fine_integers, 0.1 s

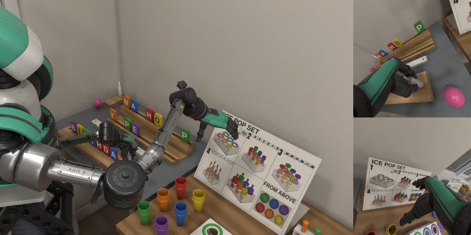R 622 -52 309, 13 11 -99, 99 -4 12, 96, tips 15 -12 123, 21 106 124, 4 106 125, -13 107 122, -28 104 102. L 349 160 91, 1 6 -100, -64 -77 -5, 12, tips 15 -31 124, 23 -58 125, 6 -58 126, -10 -43 56, -22 -41 51. Base. Camera 243 -942 993, 22 81 -54, 97 -25 2
62188,-5183,30947,22481,21665,2625,9600,1496,-1202,12307,2111,10564,12424,395,10633,12533,-1254,10668,12163,-2815,10435,10223,34908,16020,9129,-29034,10465,158,1189,1516,-3083,12434,2322,-5762,12549,580,-5781,12551,-995,-4275,5572,-2174,-4140,5118,0,0,0

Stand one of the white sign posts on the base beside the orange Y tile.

62185,-5187,30946,22481,21665,2623,9600,1492,-1200,12307,2113,10562,12425,393,10631,12533,-1256,10666,12164,-2816,10434,10224,34952,15923,8698,-29035,10468,164,0,1616,-4583,11934,2112,-4459,12059,581,-5493,12452,-1017,-4218,5597,-2115,-4064,5145,-1,-10,0
